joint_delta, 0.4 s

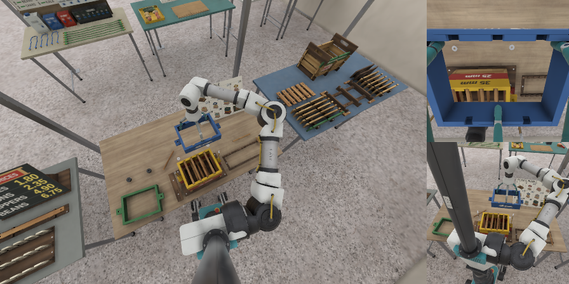R joints 117 26 -104 82 -70 89 -17, 564 -39 287, 1 0 -100, -34 -94 0, 175, tips 0 -103 196, 88 51 196, -73 43 202. Torso joints 310. Base. Camera 98 -22 1054, 42 -11 -90, -26 -97 0

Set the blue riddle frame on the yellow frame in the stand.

R572496539609565527611500t500483492i526500488m452530471 T498 B500500500
